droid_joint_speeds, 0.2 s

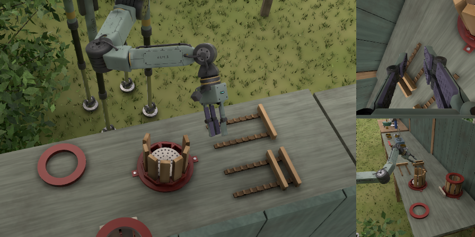R joints 54 98 -73 98 58 -83 -56, 897 -97 994, 70 -24 -67, -71 -25 -66, 30. Torso joints 577. Base. Camera 1361 -658 2058, -44 37 -82, 59 81 5

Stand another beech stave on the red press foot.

[-0.51, -0.26, 0.05, -0.37, -0.25, -0.20, 1.60, 0.75, 0.002, 0.000, 0.000, 0.00]
